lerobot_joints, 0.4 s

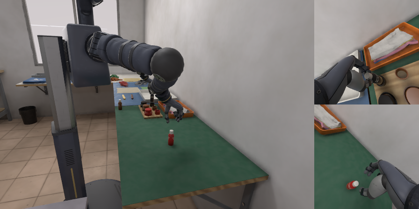R joints 69 77 -108 136 17 -62 90, 390 -288 155, 0 0 -100, 99 -11 0, 44, tips 15 18 124, 23 76 125, 6 77 126, -10 40 66, -21 39 60. L joints 74 56 -99 92 50 -39 51, 601 294 143, 0 -1 -100, -99 12 0, 12, tips 15 -29 124, 24 -58 125, 7 -56 125, -10 -43 56, -22 -42 51. Torso joints 815. Base. Camera -120 -930 522, 51 80 -33, 85 -53 3
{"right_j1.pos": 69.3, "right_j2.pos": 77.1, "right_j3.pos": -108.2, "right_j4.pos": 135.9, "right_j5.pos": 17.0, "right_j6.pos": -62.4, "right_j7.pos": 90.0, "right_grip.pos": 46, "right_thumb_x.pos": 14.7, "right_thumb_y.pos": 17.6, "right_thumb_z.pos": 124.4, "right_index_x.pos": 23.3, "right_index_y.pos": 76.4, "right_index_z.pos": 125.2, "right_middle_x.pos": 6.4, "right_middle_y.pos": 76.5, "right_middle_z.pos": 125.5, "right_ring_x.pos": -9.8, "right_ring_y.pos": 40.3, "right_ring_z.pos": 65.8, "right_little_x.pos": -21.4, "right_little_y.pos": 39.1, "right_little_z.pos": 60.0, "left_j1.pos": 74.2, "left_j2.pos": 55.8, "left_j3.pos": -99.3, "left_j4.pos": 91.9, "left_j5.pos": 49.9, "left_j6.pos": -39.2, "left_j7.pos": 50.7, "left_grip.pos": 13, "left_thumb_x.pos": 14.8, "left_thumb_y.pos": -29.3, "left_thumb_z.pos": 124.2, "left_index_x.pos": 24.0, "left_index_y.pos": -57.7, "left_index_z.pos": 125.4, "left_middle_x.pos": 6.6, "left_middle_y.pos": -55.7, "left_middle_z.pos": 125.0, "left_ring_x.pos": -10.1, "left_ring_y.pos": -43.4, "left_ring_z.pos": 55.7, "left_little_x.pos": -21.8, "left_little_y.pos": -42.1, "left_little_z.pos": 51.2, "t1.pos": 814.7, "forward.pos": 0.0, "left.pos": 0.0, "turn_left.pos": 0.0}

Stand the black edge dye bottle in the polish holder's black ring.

{"right_j1.pos": 69.4, "right_j2.pos": 77.1, "right_j3.pos": -108.2, "right_j4.pos": 135.9, "right_j5.pos": 17.0, "right_j6.pos": -62.4, "right_j7.pos": 90.1, "right_grip.pos": 46, "right_thumb_x.pos": 14.5, "right_thumb_y.pos": 16.7, "right_thumb_z.pos": 124.6, "right_index_x.pos": 23.3, "right_index_y.pos": 76.6, "right_index_z.pos": 125.3, "right_middle_x.pos": 6.4, "right_middle_y.pos": 77.0, "right_middle_z.pos": 125.0, "right_ring_x.pos": -10.2, "right_ring_y.pos": 40.3, "right_ring_z.pos": 65.7, "right_little_x.pos": -21.2, "right_little_y.pos": 39.2, "right_little_z.pos": 60.2, "left_j1.pos": 73.0, "left_j2.pos": 55.1, "left_j3.pos": -99.5, "left_j4.pos": 90.6, "left_j5.pos": 48.7, "left_j6.pos": -38.1, "left_j7.pos": 51.5, "left_grip.pos": 0, "left_thumb_x.pos": 17.3, "left_thumb_y.pos": -43.3, "left_thumb_z.pos": 120.3, "left_index_x.pos": 21.4, "left_index_y.pos": -45.8, "left_index_z.pos": 120.8, "left_middle_x.pos": 6.5, "left_middle_y.pos": -53.5, "left_middle_z.pos": 124.0, "left_ring_x.pos": -10.2, "left_ring_y.pos": -43.7, "left_ring_z.pos": 55.5, "left_little_x.pos": -21.1, "left_little_y.pos": -41.7, "left_little_z.pos": 50.7, "t1.pos": 814.8, "forward.pos": 0.0, "left.pos": 0.0, "turn_left.pos": 0.0}
